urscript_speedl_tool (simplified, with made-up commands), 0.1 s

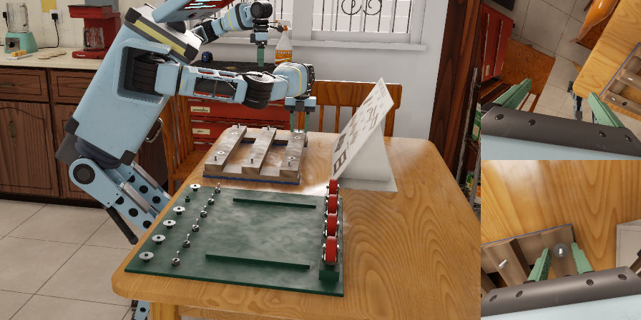R 227 520 1843, 0 100 0, 98 0 -18, 40. L 89 319 2171, 1 100 0, 2 0 -100, 110. Base. Camera 1338, 1 33 94, 100 -2 0

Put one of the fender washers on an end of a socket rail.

right: speedl(in_tool([0.001, -0.001, -0.030, 0.00, 0.00, 0.00]), a=5)
right: rq_move(162)
left: speedl(in_tool([0.000, 0.000, 0.000, 0.00, 0.00, 0.00]), a=5)
left: rq_move(0)
set_base([0.000, 0.000, 0.00])
